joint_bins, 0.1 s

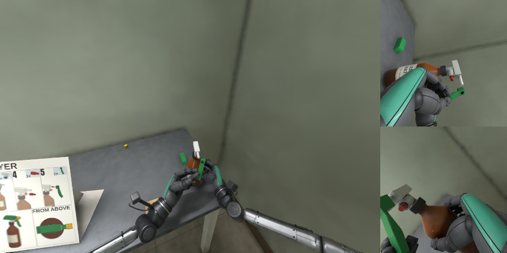R joints 34 41 -78 100 112 36 23, 482 5 968, 41 91 -8, 91 -41 1, 67, tips 15 8 125, 21 90 128, 4 89 125, -12 89 122, -27 88 110. L joints 3 41 -51 110 61 27 82, 397 7 1035, 25 -88 41, -96 -16 23, 0, tips 15 -40 124, 23 -51 125, 5 -55 124, -10 -43 56, -22 -42 51. Torso joints 367. Base. Camera 99 6 1444, 82 6 -56, 7 -100 0

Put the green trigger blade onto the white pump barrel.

129 129 128 127 123 123 134 138 128 128 128 128 128 128 128 128 128 128 128 128 128 128 128 121 118 132 126 128 134 114 1 128 128 128 128 128 128 128 128 128 128 128 128 128 128 128 128 128 128 128
